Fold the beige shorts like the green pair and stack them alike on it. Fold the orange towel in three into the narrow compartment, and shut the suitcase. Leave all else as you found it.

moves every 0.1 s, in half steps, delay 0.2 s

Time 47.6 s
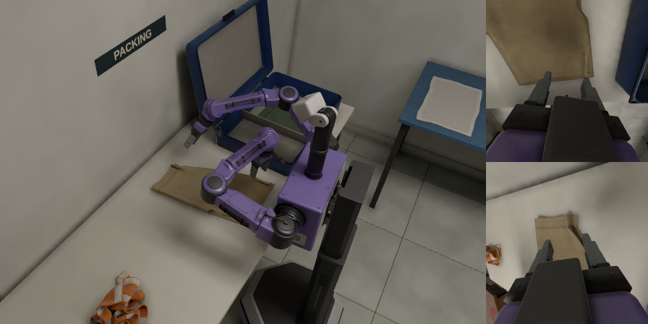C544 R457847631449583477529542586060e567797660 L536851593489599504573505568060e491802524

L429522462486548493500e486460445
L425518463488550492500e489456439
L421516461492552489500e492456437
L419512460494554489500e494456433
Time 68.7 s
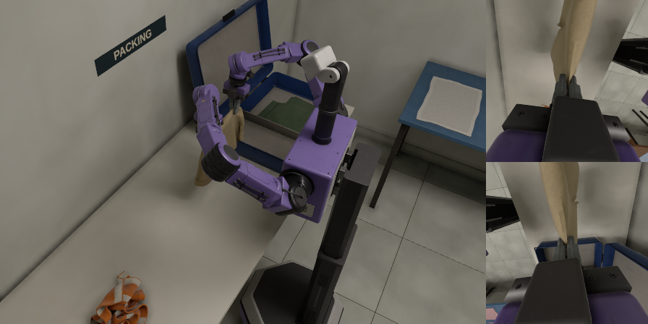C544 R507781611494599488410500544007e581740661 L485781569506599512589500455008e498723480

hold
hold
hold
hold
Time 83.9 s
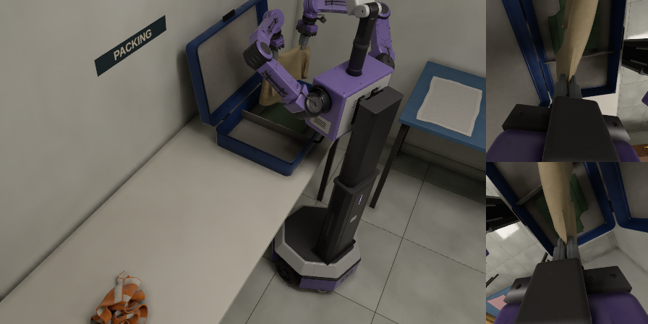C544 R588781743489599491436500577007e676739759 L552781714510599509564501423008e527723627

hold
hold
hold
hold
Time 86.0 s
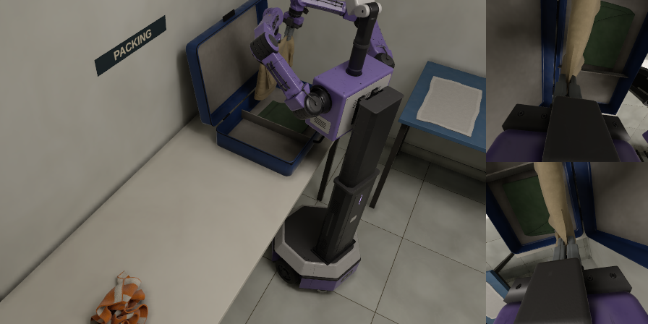C544 R571785772482598495417488554007e662747761 L545785733497598518583513445008e534722640

R489550510503498504500 L490548507503498504500
R490552507 L491552505
R491552505503500504500 L489552504
R491552505503500504500 L489552504501500503500
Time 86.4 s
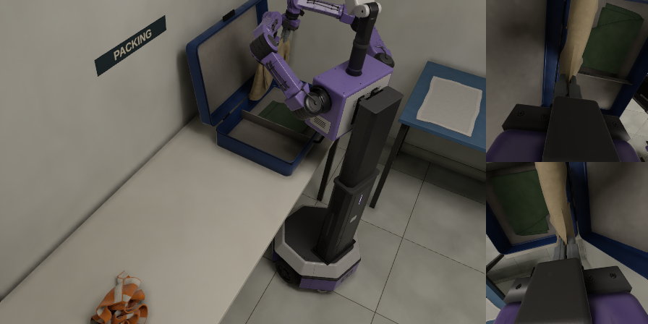C544 R568792775481598496416485552007e660751762 L543792735495598520584515448008e533724642

R490554507 L489554506503500504500
R490550507501500503500 L491550505
R494536504501500503500 L494536504
L497516501
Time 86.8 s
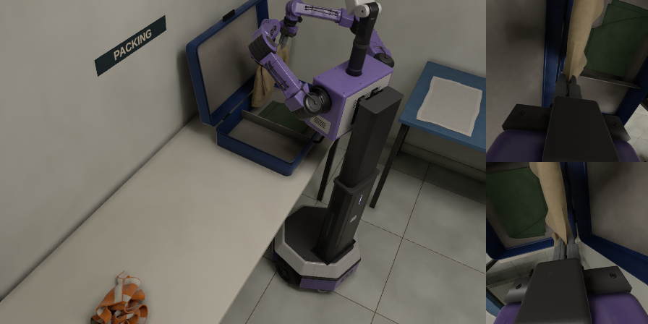C544 R566801776479598497416484552007e660755763 L542801736493598521584517448008e532726644

hold
hold
hold
hold
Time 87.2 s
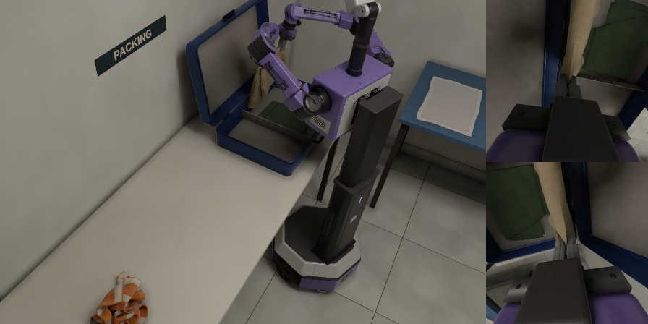C544 R565804777478598497416483552007e660757764 L541804737493598521584517448008e532727645

hold
L501496498
L501496498
hold
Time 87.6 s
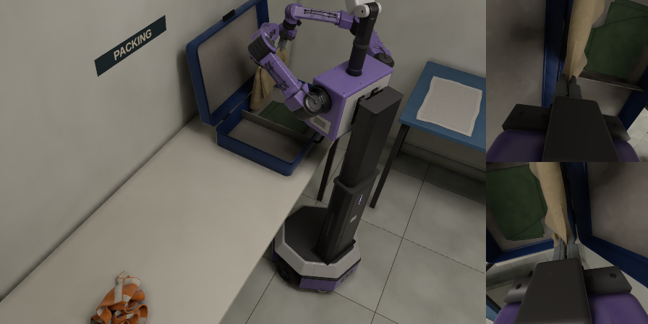C544 R565804777478598497416483552007e660757764 L541804737493597521584517448008e532727645

hold
hold
hold
hold
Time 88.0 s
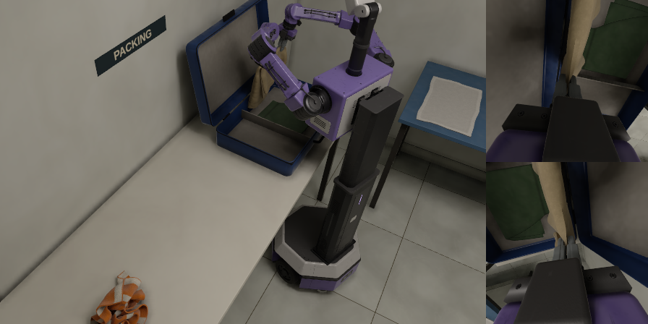C544 R566804777478598497416483552007e660757764 L541804737493597521584517448008e532727645

hold
hold
hold
hold
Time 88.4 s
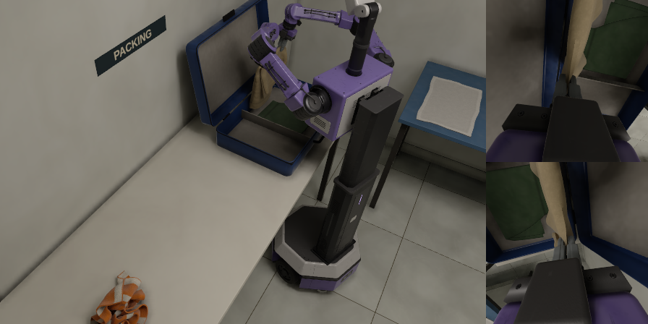C544 R566804777478598497416483552007e660757764 L541804737493597521584517448008e532727645

hold
hold
hold
hold
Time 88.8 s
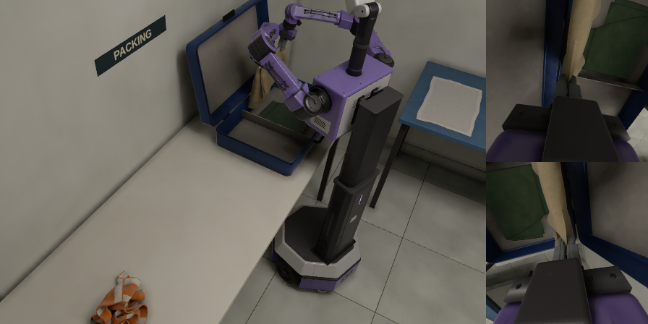C544 R565804777478598497416483552007e660757764 L541804737493597521584517448008e532727645

hold
hold
hold
hold
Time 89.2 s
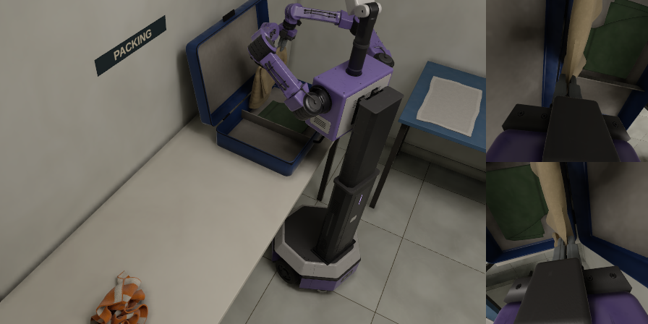C544 R566804777478598497416483552007e660757764 L541804737493597521584517448008e532727645

hold
hold
hold
hold
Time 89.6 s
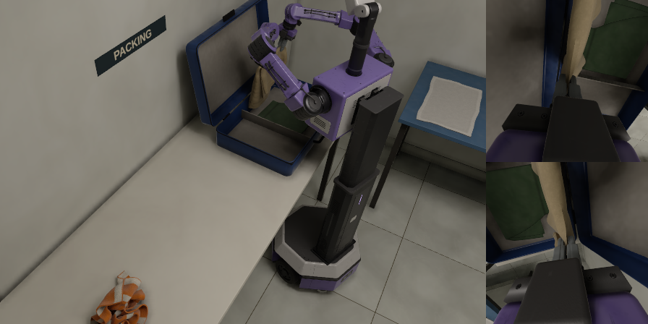C544 R566804777478598497416483552007e660757764 L541804737493597521584517448008e532727645

hold
R504518497502498501500 L504518497501500503500e495508502
R506536496503498504500 L504538497502500505500
R508554497e521530508 L506556496502500505500
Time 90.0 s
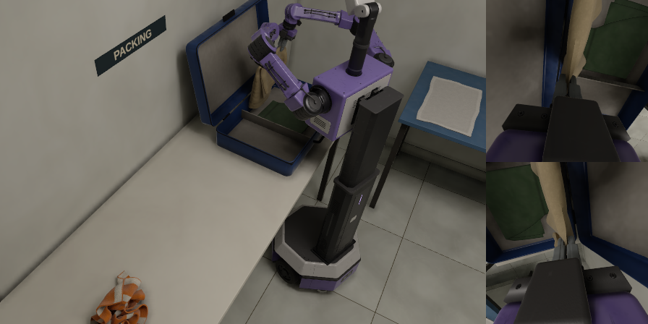C544 R565804777478598497416483552007e660757764 L541804737493597521584517448008e532727645

R508556497504500506500e523532508 L508558497502500505500
R514556493 L515556492502500505500
R521554488503500504500 L521554488503500504500
R527552484503498504500 L524554482503500504500
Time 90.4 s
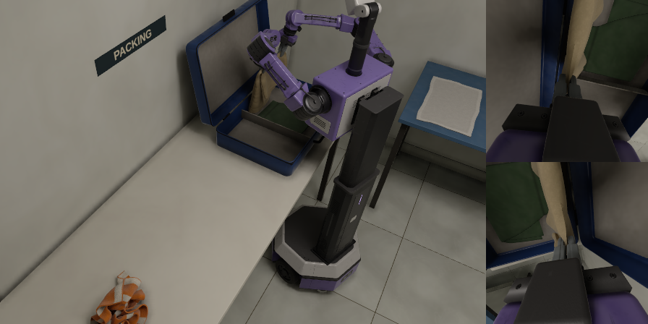C544 R567814776475597499417479551007e664762765 L542814736490597522583521448008e532730648

R528552482503498504500 L526554481
R526554483 L526554481503500504500
R526554486503500504500e531528504 L526554483
R526556486 L526554483503500504500e510506520
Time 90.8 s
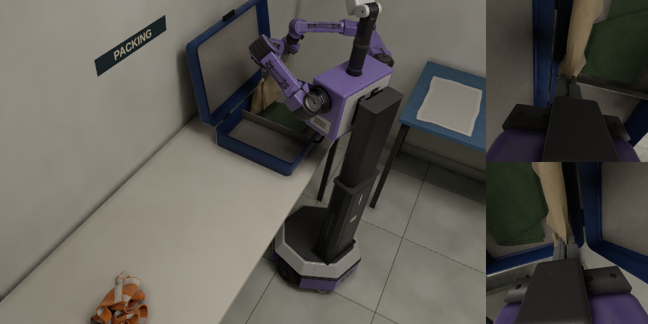C544 R571822774474597500417477551007e668765766 L546823734488596524583523449008e533730649

R527554484502500505500 L526554483e510508520
R527554484 L527554484501500503500e513510524
R528552482 L528552482501500503500e519506526
R533546480502500501500 L532546479501500503500e521502525
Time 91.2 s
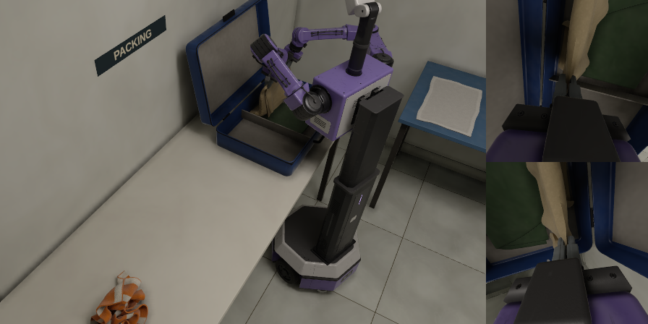C544 R576833771471596501417475551007e675770766 L551833731487596525582525449008e535731653

R537540478 L538540476e525498523
R542534476 L541534475e526496521
R543532474 L544532472e529498523
R544534472 L544532472e529498523
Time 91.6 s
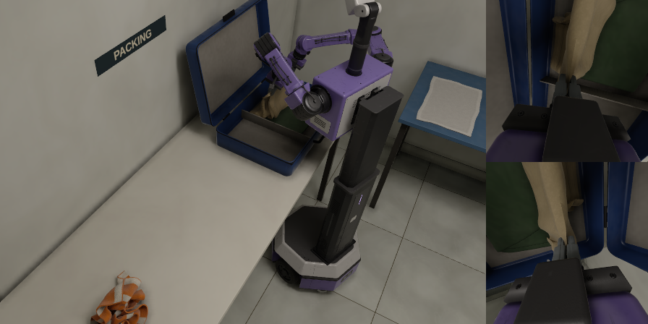C544 R581840768471596502418474550007e679772766 L556840728485596525582526449008e538731657

R543534474 L544534472e529500523
R545534475 L543534474
R543532474 L543532474
R544532472 L544532472
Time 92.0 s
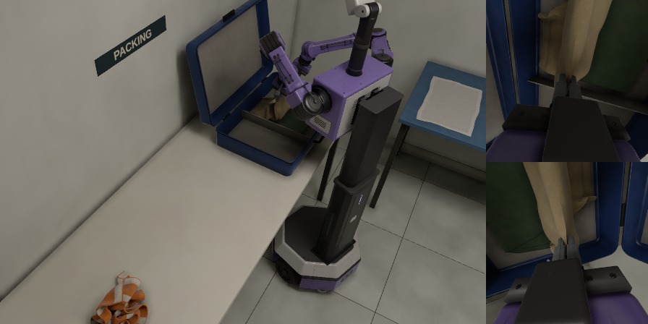C544 R588846763471596502418474550007e685774765 L564846723485596525582526449008e543731660

R543532474 L544532472
R546534473 L544534472
R545534475 L545534475e530510525
R546536473 L546536473e529518527
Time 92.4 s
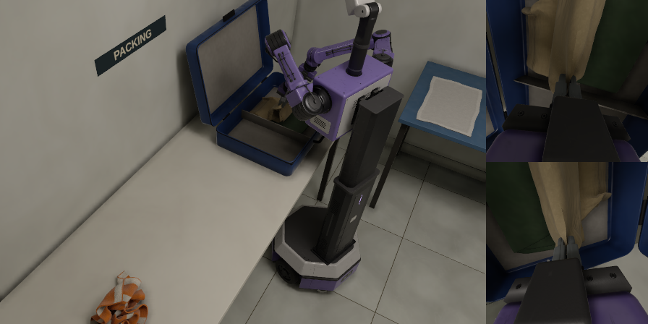C544 R597853758471596502418474550007e693776763 L572853718485596525582526449008e551731666

R549540470 L549540470e514530526
R550542468 L550542468e503542528
R553544467 L553544467e488554525
R552544469 L553542467e480564524
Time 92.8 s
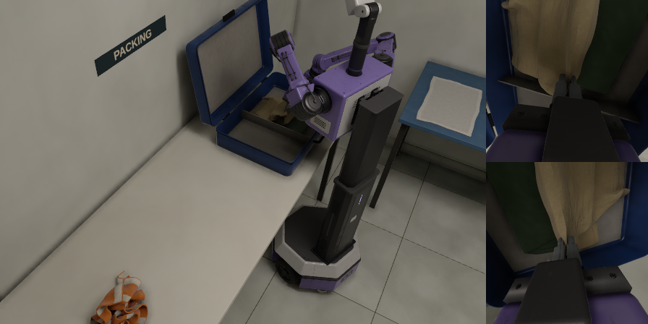C544 R605859753471596502418474550007e699778761 L580859713485596525582526449008e554735670

R551542471 L552542469e477568520
R542534476 L541534475e483558517
R531526481 L531528481e496542514
R522522486 L522520486e499530511
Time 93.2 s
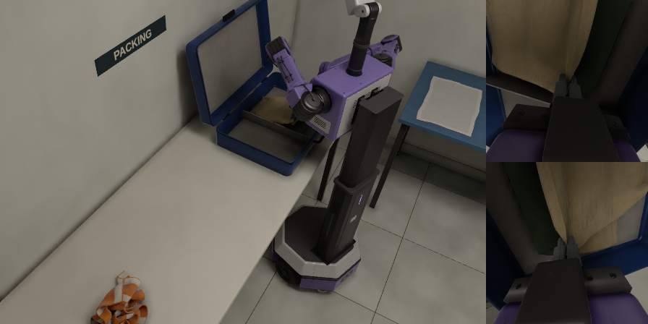C544 R613866748471596502418474551007e704779759 L588866708485596525582526449008e552744673

R519520487 L519520487e500528509
R519518487 L519518487e497532507
R518518489 L517518488e493534506
R513512491 L513512491e494524504
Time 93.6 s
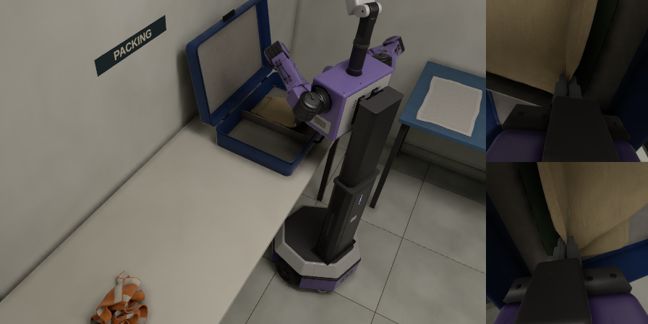C544 R617870745471596502418474551007e707780757 L592870705485596525582526449008e551752676

Le493514501
hold
hold
hold
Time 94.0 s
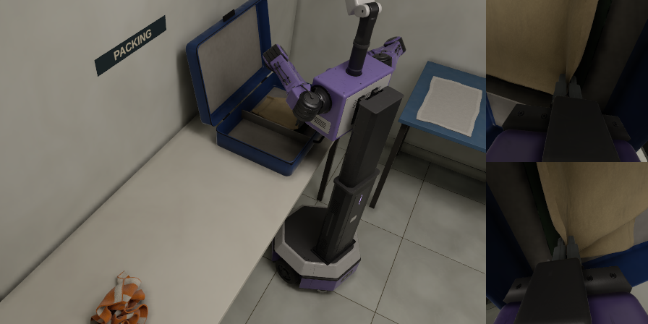C544 R619872744471596502418474551007e708780756 L594872704485596525582526449008e550755676

hold
R504500497 L504500497
R508500497 L509500495
R511500494 L512500493
R511500494500500500506 L512500493500500500505e496512500
R509498495 L509498495
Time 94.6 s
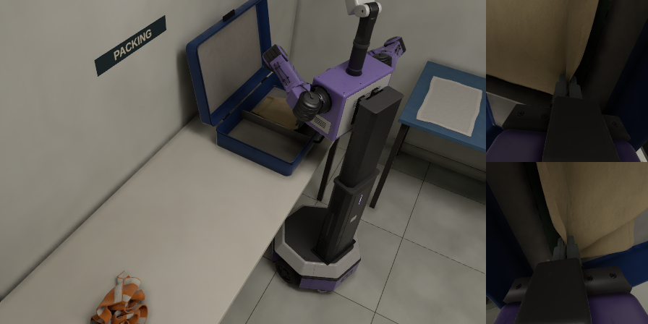C544 R619872744471596502418474550007e708780756 L594872704485596525582526449008e550755677

R505496498500500500514 L504496497500500500513
R501494498 L500494500
R498494499500500500513 L498494499500500500514
R498494499 L500494500
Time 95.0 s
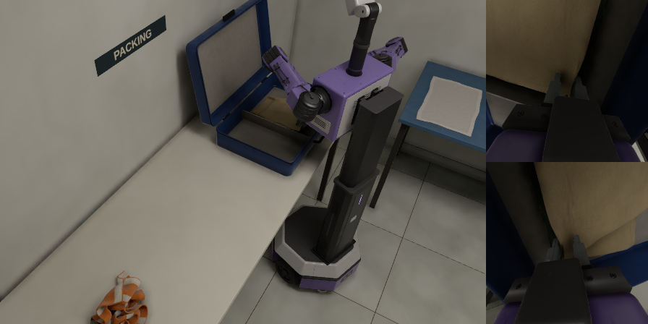C544 R621872743471596502418474551027e710780755 L596872703485596525582526449027e550756677

R500492500 L500492500
R503480499 L503482499
R505470498500500500504 L504470497500500500503
R506460496 L506460496
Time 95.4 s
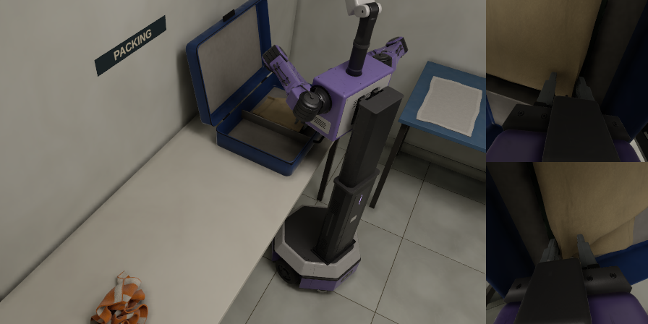C544 R621870743471596502418474551040e710780755 L596871703485596525582526449041e550755676

R504458495 L506456496
R506458496 L506458496
R504456497498500499504 L502456496500500500505e490470484
R496444503495506496500 L489444495498496495500e469464468
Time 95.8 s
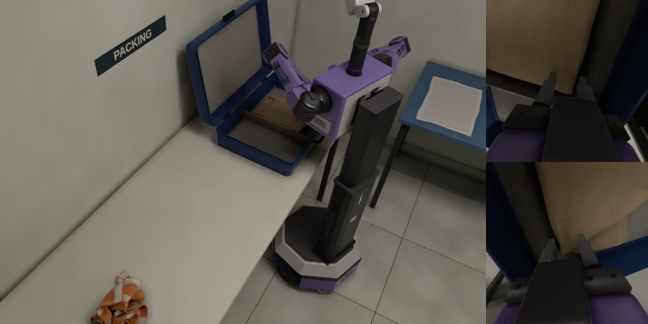C544 R622864743471596502418474551044e714777753 L597864703485596526582526449044e549749674

R483428508493514492503 L476428491494490489503e448452447
R476416513491518487500 L463418489493486486500e435448432
R473414511489520486503 L460416486492486483500
R473414511487520485500 L459416488492486483500
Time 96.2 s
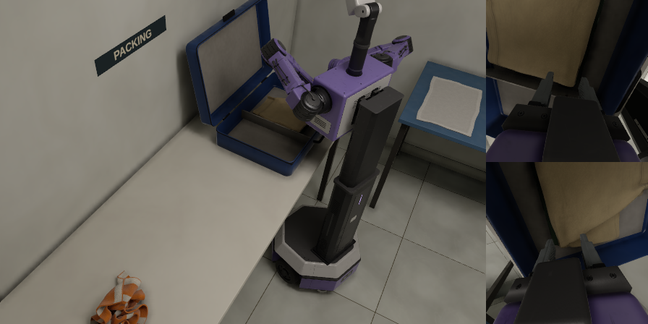C544 R621854743473596501420477555051e714775753 L595853702488596523585522451052e542742667

R474416512489520486503 L461414488492486485506
R474414514489520486500 L463414489492484485500e447468411
R474414514489520486503 L462414487492486485500e449478410
R474414512488520488500 L461414488492486483500e450486408
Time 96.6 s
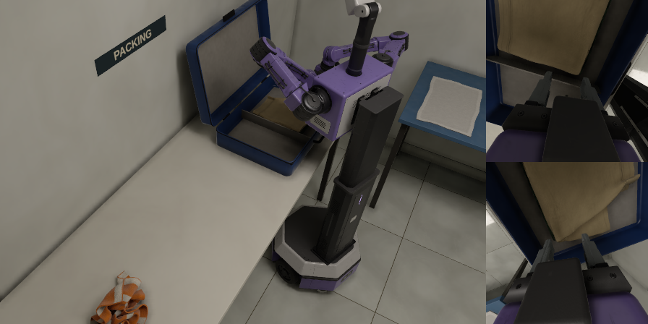C544 R617840745481598497425487564057e710772756 L589840700495598519589513457058e534736656

R474418512488520488500e461476517 L461418488492486485500e460488415
R483442508 L473444492494490489500e476492442
R491470505 L486472496496494494503e489498471
R499492502499502497500
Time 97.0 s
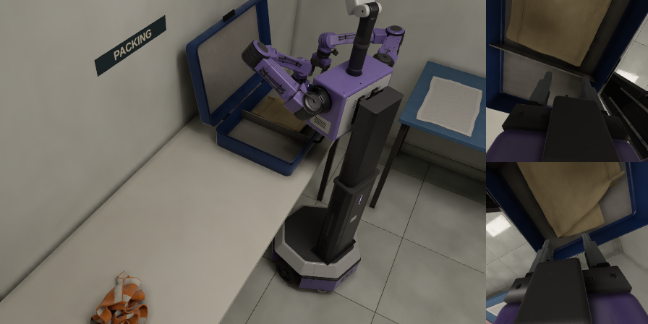C544 R612824748488599492433498575060e702766760 L581824698504599514594502466058e524732638

L502500501
L502500501499500502500
hold
hold
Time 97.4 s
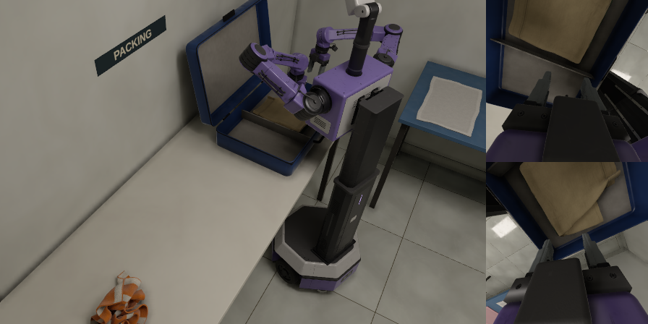C544 R611822748489599491435500576060e701766760 L581822697505599513594499467061e524732637

hold
hold
hold
hold
hold
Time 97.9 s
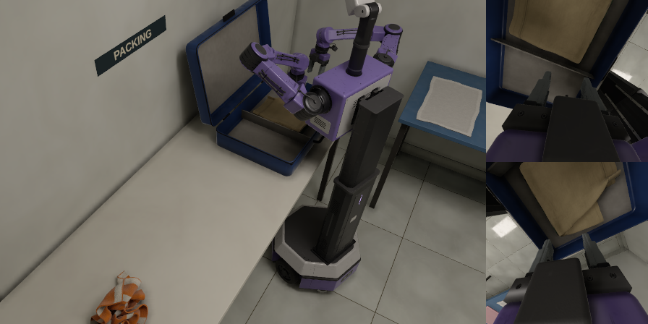C544 R611822748490599491435500576060e701766760 L581822697504599513594500467061e524731637

L498502499
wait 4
B500500503
B499500508
B498500515
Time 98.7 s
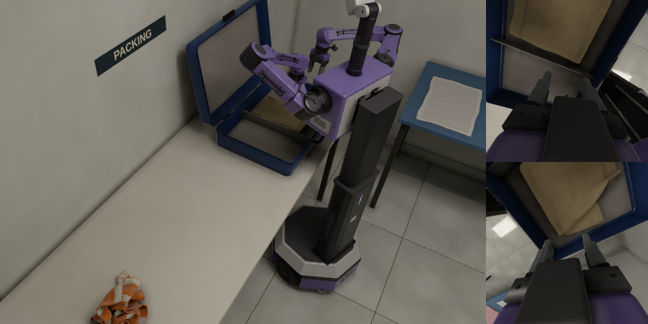C544 R611822748490599491435500576060e700766761 L580822697505599513594500467061e524732637

L500500500 B497500521
B496500528
B495500534
R498500499 B494500539
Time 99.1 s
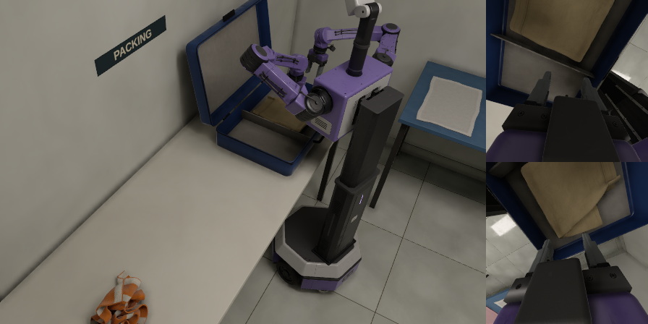C544 R607822746490599490431500573060e695766763 L579822694504599513596500471061e525732630

L499498497 B493500544
B493500550
B492500556
B491500561
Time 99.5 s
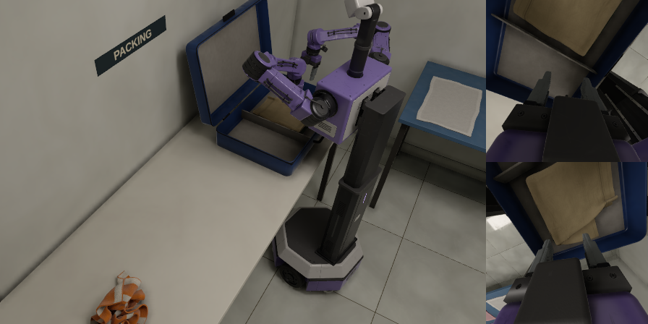C544 R597822741491599489424500565060e681766767 L575822685502599513598500482061e529732615

B490499565
B490499570
B489499573
R499500497 B489499577
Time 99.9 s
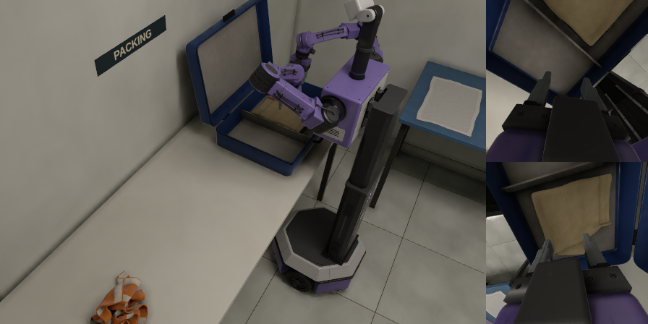C544 R583822729493599488414500550060e660766770 L570822671500599514600500499061e538732593

B488499580
B488499584
B487499586
L501500498 B487499588
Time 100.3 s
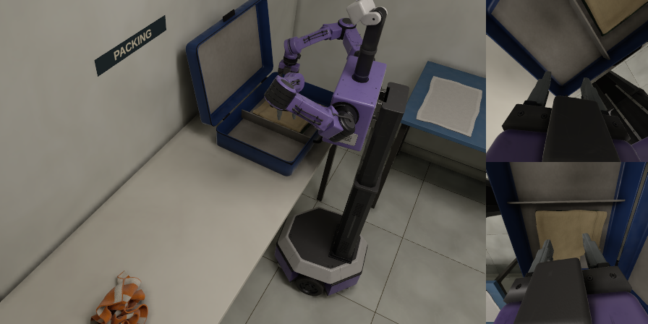C544 R570822714496599487406500533060e641766769 L568822655498599513598500518061e549732574

B487499590
B487499592
B487499593
R500498500500498500500 B486499593
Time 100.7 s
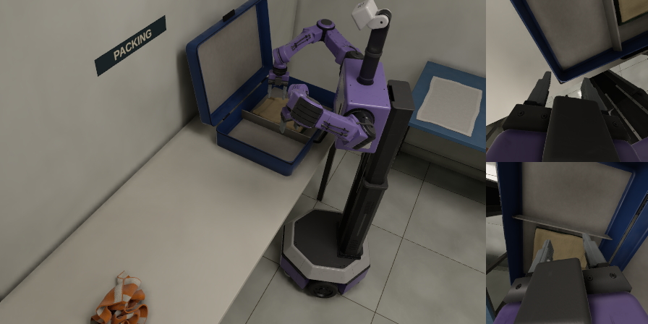C544 R556822689499599486400500506060e606766760 L571822631494599512590500544061e578732546

B486499593
B486499594
B487499593
B487499592
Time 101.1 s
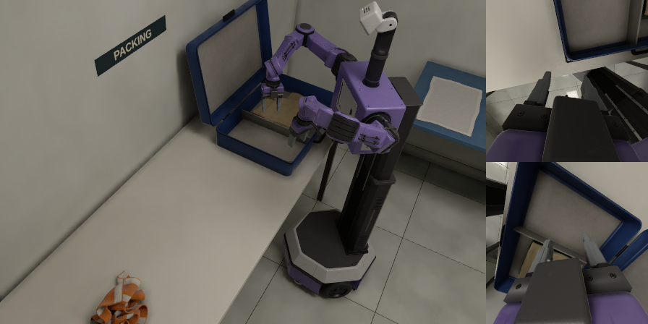C544 R551822666503599486401500483060e586766748 L578822613491599511577500563061e601732533

B487499590
B487499588
R502500501 B488499585
B488499582
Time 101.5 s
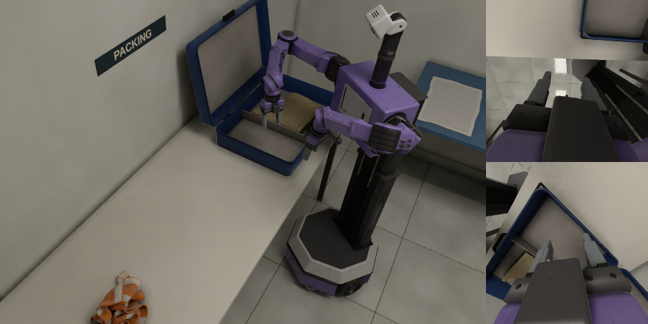C544 R551822636507599488411500455060e560766722 L593822593489599508556500583061e641732523

B488499579
B489499575
B490499571
B490499567
